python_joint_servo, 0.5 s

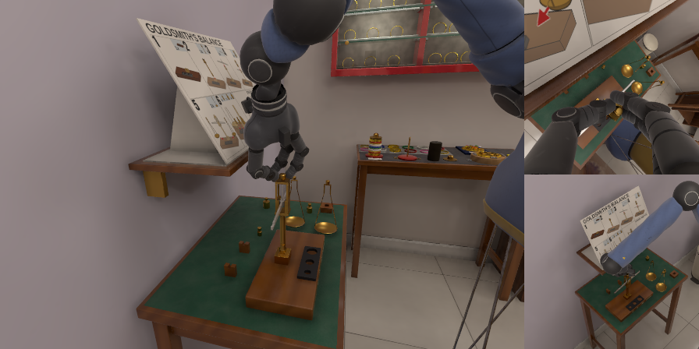R joints 136 -9 -131 98 -74 41 -47, 690 23 258, 2 -50 -86, -76 -57 31, 0, tips 0 -5 173, 15 6 177, -15 27 176. Torso joints 608. Base. Camera 616 605 462, 17 -93 -33, -99 -16 -4
arm.servo_j([2.372, -0.163, -2.291, 1.711, -1.299, 0.717, -0.822])
arm.gripper.move(0.000)
arm.move_thumb(0.000, -0.005, 0.173)
arm.move_index(0.015, 0.006, 0.177)
arm.move_middle(-0.015, 0.027, 0.176)
torso.move(0.608)
base.move(0.000, 0.000, 0.000)

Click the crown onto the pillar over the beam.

arm.servo_j([2.396, -0.146, -2.282, 1.748, -1.279, 0.694, -0.790])
arm.move_thumb(0.000, -0.007, 0.175)
arm.move_middle(-0.015, 0.016, 0.177)
torso.move(0.607)
